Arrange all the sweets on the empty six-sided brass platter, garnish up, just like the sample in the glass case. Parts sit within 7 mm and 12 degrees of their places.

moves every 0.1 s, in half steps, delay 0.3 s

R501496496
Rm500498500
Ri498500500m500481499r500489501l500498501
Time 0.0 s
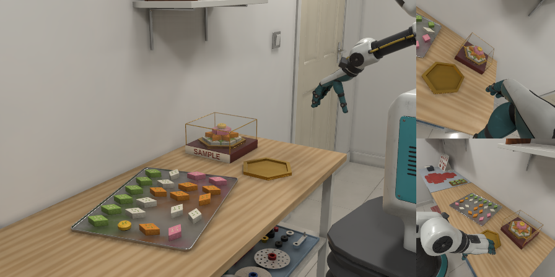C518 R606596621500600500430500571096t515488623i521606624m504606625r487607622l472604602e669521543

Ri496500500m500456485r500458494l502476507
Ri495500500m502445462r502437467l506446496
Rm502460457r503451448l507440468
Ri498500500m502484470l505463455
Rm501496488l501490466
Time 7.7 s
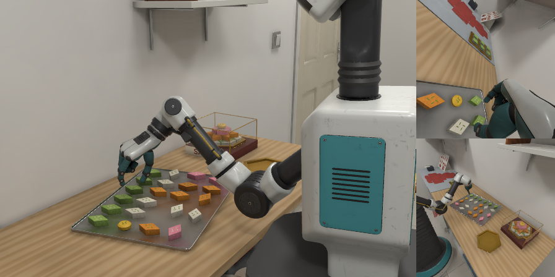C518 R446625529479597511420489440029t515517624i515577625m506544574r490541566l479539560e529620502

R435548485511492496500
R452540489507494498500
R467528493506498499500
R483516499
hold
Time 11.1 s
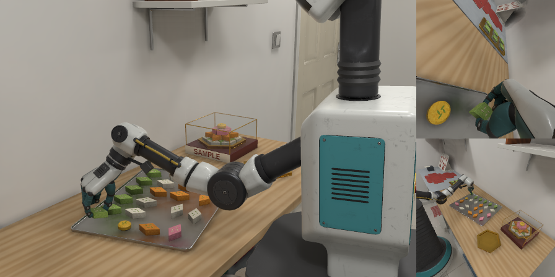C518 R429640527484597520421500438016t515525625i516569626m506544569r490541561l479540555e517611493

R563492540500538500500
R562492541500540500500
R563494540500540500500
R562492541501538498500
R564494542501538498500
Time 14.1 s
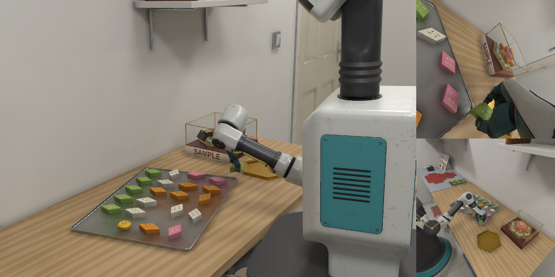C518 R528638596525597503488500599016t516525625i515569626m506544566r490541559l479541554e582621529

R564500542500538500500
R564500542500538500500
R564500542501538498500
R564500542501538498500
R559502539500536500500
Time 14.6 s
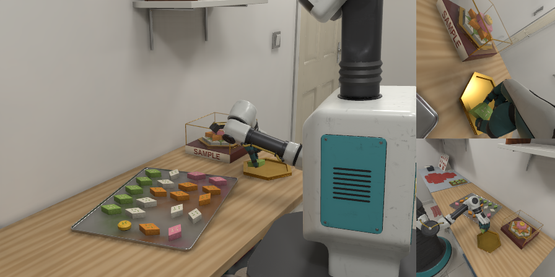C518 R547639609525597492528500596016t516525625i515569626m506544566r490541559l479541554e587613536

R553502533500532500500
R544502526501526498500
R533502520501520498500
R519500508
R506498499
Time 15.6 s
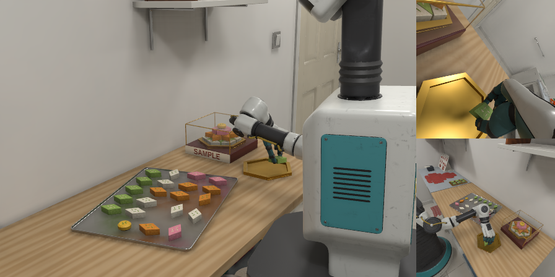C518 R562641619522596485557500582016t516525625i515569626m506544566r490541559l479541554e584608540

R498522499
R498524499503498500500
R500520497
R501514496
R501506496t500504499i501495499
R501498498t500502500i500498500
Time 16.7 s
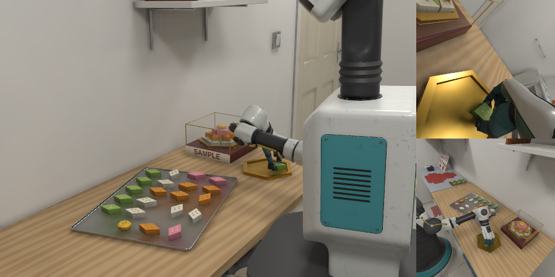C518 R562648620522597487556499583019t515524625i515571626m506544566r490541559l479541554e584610538

Rm500500506l500499504
Ri500499500m500500504r500499504l501499503
R501490496r500500502l500500502
R501480496l500500501
R503468497t500501500m500500501r500500501l500500501
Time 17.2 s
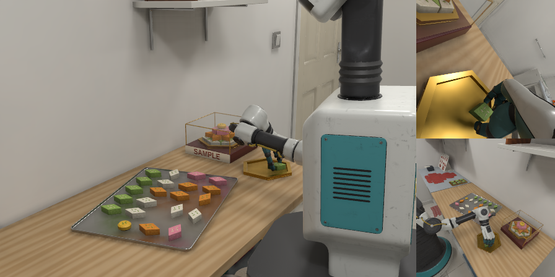C518 R562648620522597487556499583025t515519625i515574626m506544573r490540565l479539558e584610538

R501460498
R483462496502496504500t500497500i500503500
R454472490505490509500
R423480486508484515500
R403486485510482519500
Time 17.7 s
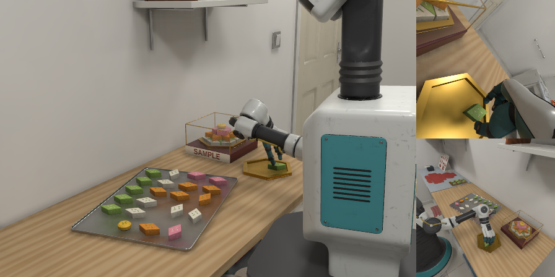C518 R559640619520597488554499584026t515518625i515575626m506543574r490540566l478539559e585608540

R392488486511480522500
R391492485509478520500
R391492485511478522500
R391494485509478523500
R393494484506478524500
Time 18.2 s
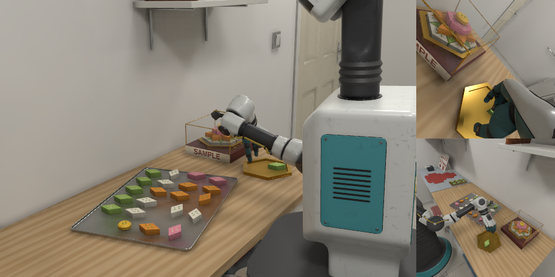C518 R532638616504600499538500592029t515517625i515577626m506544574r490540566l478539559e574613536

R393496484506478524500
R392498486506478524500
R394500487505478525500
R394498487505478525500
R392500486504478524500
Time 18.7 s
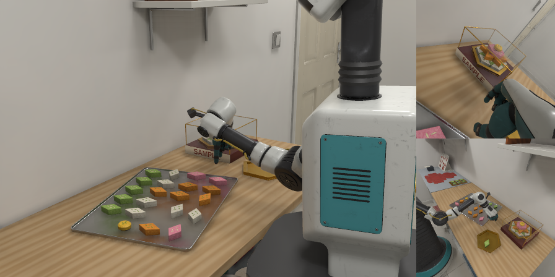C518 R502638613483598503519500598029t515517625i515577626m506544574r490540566l478539559e559616530

R391500485502478525500
R394502487502480525500
R398504488501480524500
R405506489499482523500
R422506490499484520500
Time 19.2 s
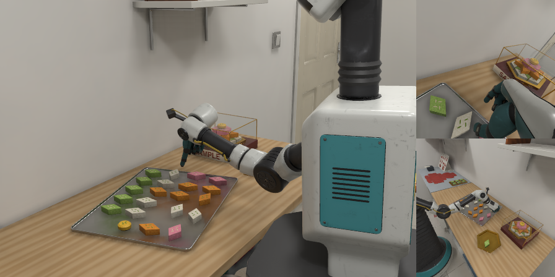C518 R475639610463593500501500600029t515517625i515577626m506544574r490540566l478539559e545613526

R441506493500488516500
R465504495501492508500
R485500496
hold
hold
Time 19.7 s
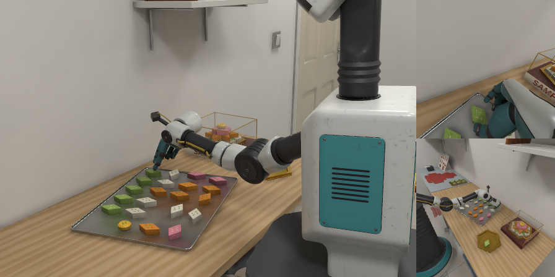C518 R455641608450587494487500599029t515517625i515577626m506544574r490540566l478539559e534606524

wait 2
R503514497
R503530497499502502500
R502532494
R501522496t500507500i500493500
R503512497
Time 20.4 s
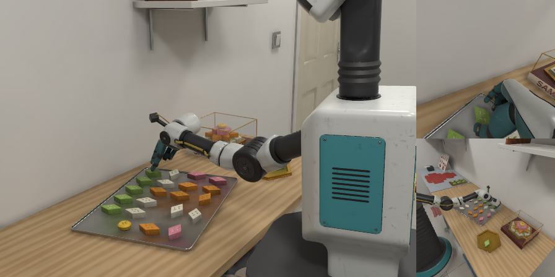C518 R455643608450586494487500599029t515517625i515577626m506544574r490540566l478539559e533606524

Rt500507499i500493499
R503498497t500506499i500493499
Ri500494500
Rt500502499i500497499
Rt500505499i501495499m500500497r500500497l501500498
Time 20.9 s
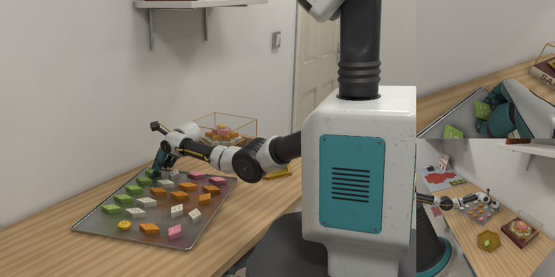C518 R455648608450586494488500599018t515524624i515570625m506544574r490540566l478539559e533606523

hold
Rt500507499i500494499m500500497r500500497l501500497
R501494496i500494499m500500497r500500497
R502494494t500506499m500500497r500500497l500500498
hold
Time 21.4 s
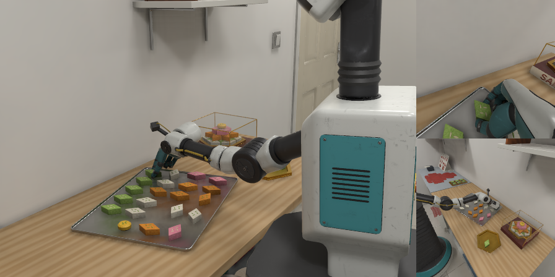C518 R455649608450586494488500599017t515524624i515568626m506544571r490540564l479539558e533606523

Rm500500497r500501498l500501498
hold
hold
R500486497
R501476496
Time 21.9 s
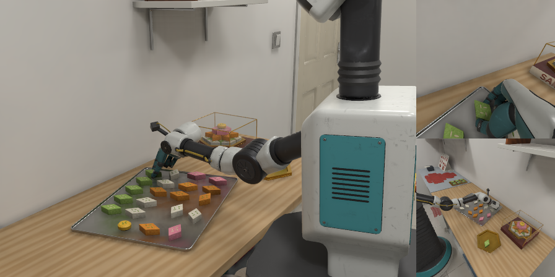C518 R455648608450586494488500599017t515525624i515568626m507544566r490541560l479540554e533606523

R503462497
R507456498501502498500
R523462501500510500500
R544476503500520500500
R563486506500530500500
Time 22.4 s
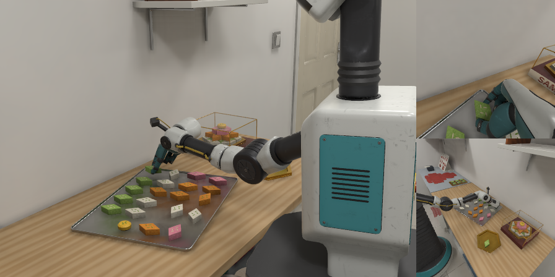C518 R456641608450586495489500599017t515525624i515568626m507544566r490541560l479540554e534607523

R573486506500534500500
R576490506500536500500
R576490509500538500500
R576492509500538500500
R576492509500536500500
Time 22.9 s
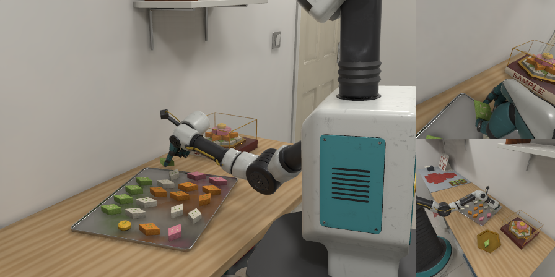C518 R471639611450586507515500599017t515525624i515568626m507544566r490541560l479540554e545616523

R576494509501538498500
R573494509501538498500
R573494509500536500500
R576496509500536500500
R573496509500538500500
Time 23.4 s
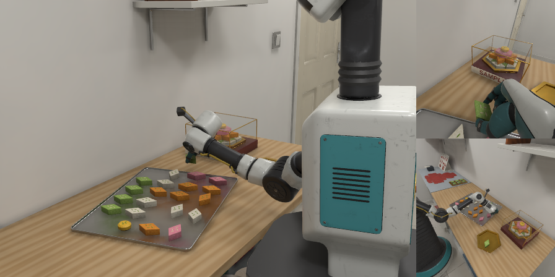C518 R491638614455586525548499588017t515525624i515568626m507544566r490541560l479540554e555620524

R573496509500538500500
R573496509500536500500
R573498509501536498500
R573498509501538498500
R573498509498538499500
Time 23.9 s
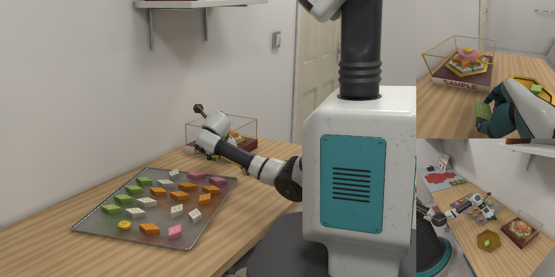C518 R511638618465586538574500567017t515525624i515568626m507544566r490541560l479540554e563621527

R573498509498536499500
R573498509500536500500
R575500510500538500500
R575502510500538500500
R572502510501538498500
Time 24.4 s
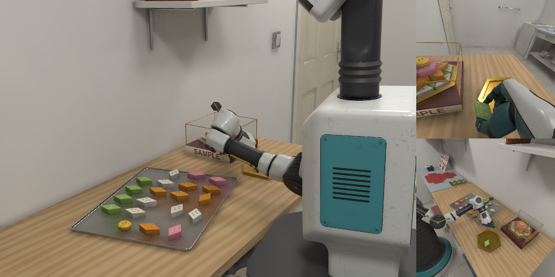C518 R531638621481586548592500538017t515525624i515568626m507544566r490541560l479540554e569619530

R570502509501536498500
R566502508500534500500
R560504509500530500500
R549504507500524500500
R536504504498518499500
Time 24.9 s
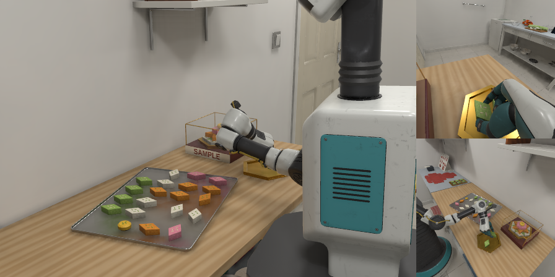C518 R551640625498586552600500505017t515525624i515568626m507544566r490541560l479540554e572615534

R520500501500510500500
R507498498501504498500
hold
hold
R500508497501500498500
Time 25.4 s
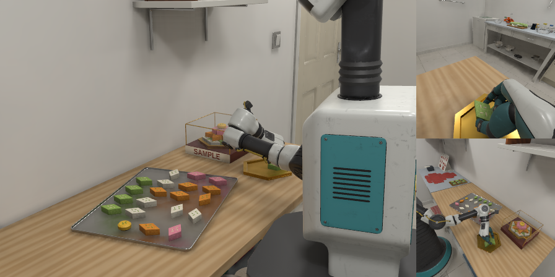C518 R559642627505586551600499491017t515525624i515568626m507544566r490541560l479540554e572613536

R501522498503500497500
R501526496
R501522493
R501514493
R502504494t500504500i501495499r500501499
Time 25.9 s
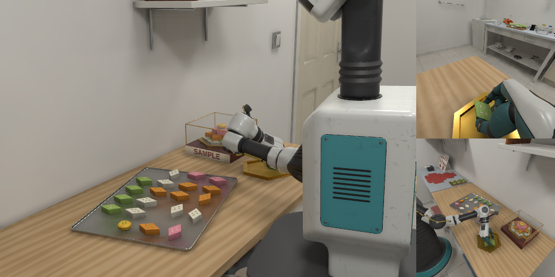C518 R559646627507585552600497491017t515525624i515568626m507544566r490541560l479540554e571614535

Rt500501500i500498500r500501500
R501494496t500499500i500501500r500499500
Rt500497500i500503500r500499500
Rt500496500i500505500
hold
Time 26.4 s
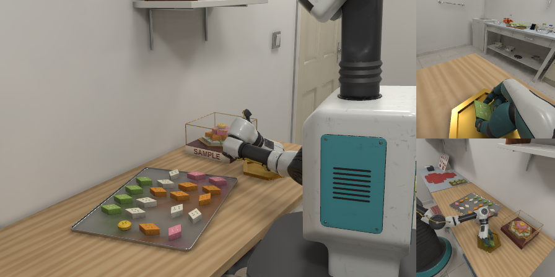C518 R559648626507585552600497491018t515523625i515569626m507544566r490541559l479540554e571615534

Rm500500504r500500502l500500502
Rm500500506
R501484496m500500506
R501474496m500500504r500500502l500500502
R501462498
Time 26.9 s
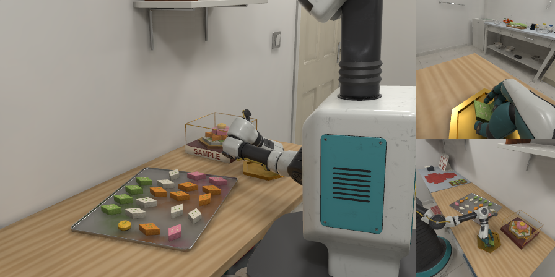C518 R559648626507585552600497491024t515520625i515574626m507543571r490540561l478540556e571615534

R501456498t500497500i500503500r500500502l500500502
R501446496503496500500r500500502
R501436496507492501500r500500502l500500501
R504424495513488500500r500500502
R504414495516484500500l501499502
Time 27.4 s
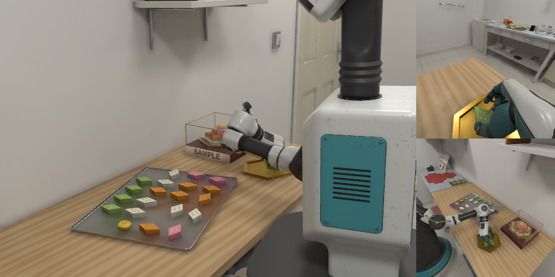C518 R559639626506585553600497493027t515518625i515576626m507543574r490540564l478540558e574613536

R504408495517482501500
R504410495519480503500m500500501
R504422495520480504500
R504438495517482504500
R503460497513486503500
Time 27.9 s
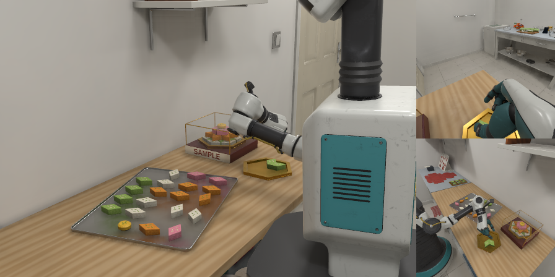C518 R559615626495575566600499509029t515517625i515577626m507543574r490540566l479539560e589607540

R500480497509492502500
R498492496503496503500
hold
hold
hold
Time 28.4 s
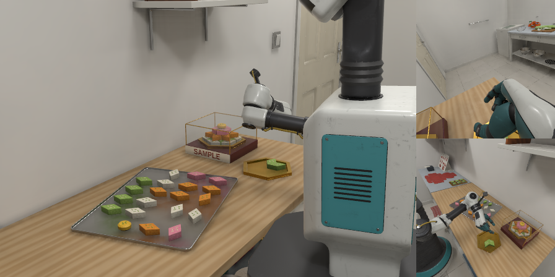C518 R559608626487568572598500517029t515517625i515577626m507543575r490540566l479539560e604594543

hold
hold
hold
R500498500
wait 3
B501504499
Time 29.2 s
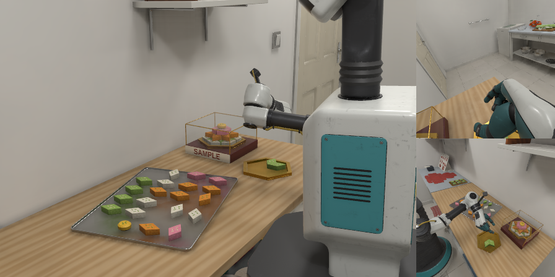C518 R559609626487569571598500517029t515517625i515577626m507543575r490540566l479539560e604594543

B503517494
B505531489
B507540486
B507541487
B506533489
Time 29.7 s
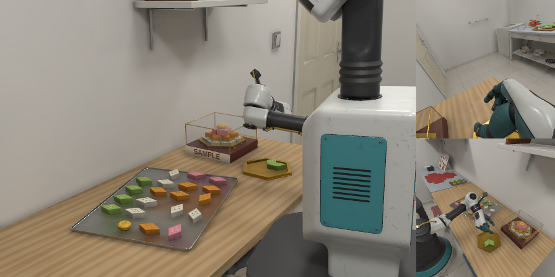C518 R560610624488569571599500516029t515517625i515577626m507543575r490540566l479539560e602594537

B503517494
hold
hold
R504500501500500500500
hold
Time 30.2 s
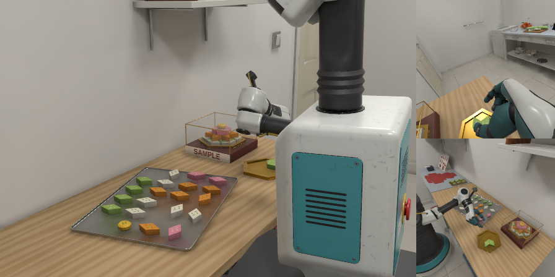C518 R555608608491568573599500513029t515517625i515577626m507543575r490540566l479539560e598594524

hold
hold
hold
R503500503
hold
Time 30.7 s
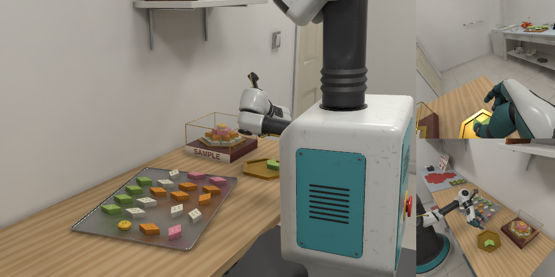C518 R556608609491568572599500513029t515517625i515577626m507543575r490540566l479539560e598594525

hold
R483496489498494499500
R466498482496486499500
R448502475493478499500
R436506470491472498500
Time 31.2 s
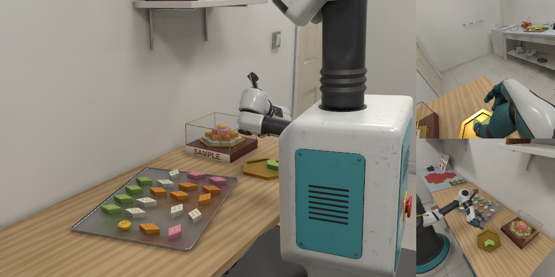C518 R556609610491569572599500513029t515517625i515577626m507543575r490540566l479539560e597595524

R423510467490468497500
R416514464490466497500
R411516463490464497500
R411516463491464495500
R411516463491464495500
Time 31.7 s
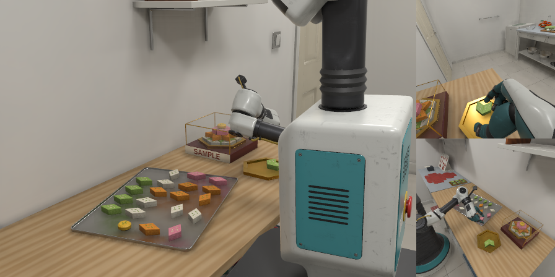C518 R537612601475575561592500539029t515517625i515577626m507543575r490540566l479539560e587607521

R414518463491464492500
R413518461491462492500
R413518461491464492500
R413518464492464494500
R411520463494464492500
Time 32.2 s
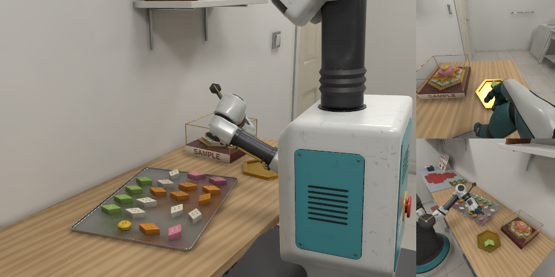C518 R513618591462582543574500567029t515517625i515577626m507543575r490540566l479539560e569620513

R411520463495464491500
R411520463495464491500
R411520463495464491500
R413520461495464491500
R413520461496464489500
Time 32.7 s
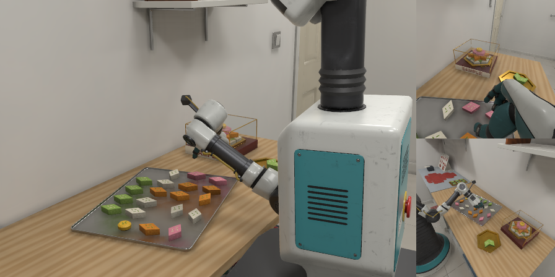C518 R492623582458587526551499586029t515517625i515577626m507543575r490540566l479539560e550625503

R413522461496464489500
R410522461498464490500
R411522463498464490500
R411522463499464489500
R413524461500464490500
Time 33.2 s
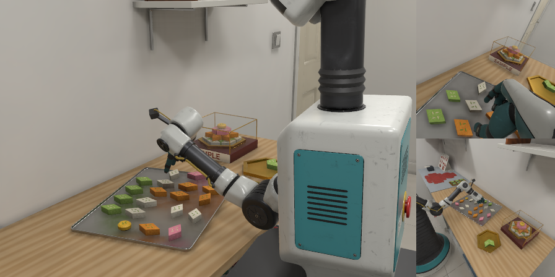C518 R468630572462592508520500598029t515517625i515577626m507543575r490540566l479539560e533624494

R419524464502468491500
R429522467502470491500
R442518473501476493500
R457514480501482496500
R476506488
